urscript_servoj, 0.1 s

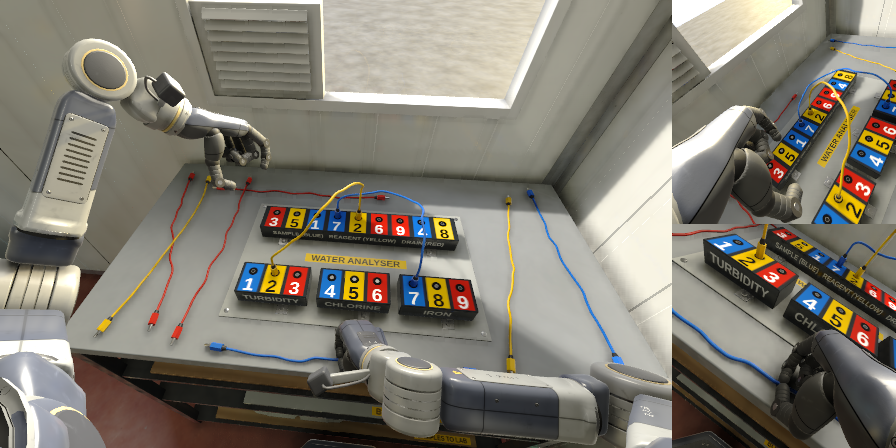R joints 41 45 -119 124 4 -78 87, 311 17 796, -5 25 -97, 98 20 0, 0, tips 18 36 106, 20 50 108, 7 44 68, -10 40 60, -21 40 55. L joints 46 72 -43 84 84 -96 3, 519 201 1053, -19 -29 -94, -84 55 0, 39, tips 15 -10 115, 15 -84 115, 6 -43 74, -10 -40 66, -21 -39 60. Torso joints 526. Base. Camera 112 8 1387, 68 6 -73, 9 -100 0
servoj([0.7184, 0.7931, -2.0691, 2.1709, 0.0703, -1.3541, 1.5231]) # right
rq_move(255) # right
set_thumb([0.018, 0.036, 0.106]) # right
set_index([0.020, 0.050, 0.108]) # right
set_middle([0.007, 0.044, 0.068]) # right
set_ring([-0.010, 0.040, 0.060]) # right
set_little([-0.021, 0.040, 0.055]) # right
servoj([0.7992, 1.2550, -0.7548, 1.4672, 1.4711, -1.6758, 0.0526]) # left
rq_move(153) # left
set_thumb([0.015, -0.010, 0.115]) # left
set_index([0.015, -0.084, 0.115]) # left
set_middle([0.006, -0.043, 0.074]) # left
set_ring([-0.010, -0.040, 0.066]) # left
set_little([-0.021, -0.039, 0.060]) # left
set_torso([0.526])
set_base([0.000, 0.000, 0.0000])

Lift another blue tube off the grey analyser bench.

servoj([0.6966, 0.7944, -2.0156, 2.2031, 0.1041, -1.4003, 1.5000]) # right
set_thumb([0.018, 0.041, 0.103]) # right
set_index([0.021, 0.044, 0.104]) # right
set_middle([0.007, 0.044, 0.065]) # right
set_ring([-0.010, 0.041, 0.058]) # right
set_little([-0.021, 0.040, 0.053]) # right
servoj([0.7997, 1.2551, -0.7546, 1.4685, 1.4713, -1.6761, 0.0533]) # left
set_middle([0.007, -0.043, 0.074]) # left
set_base([0.000, 0.000, -0.0002])
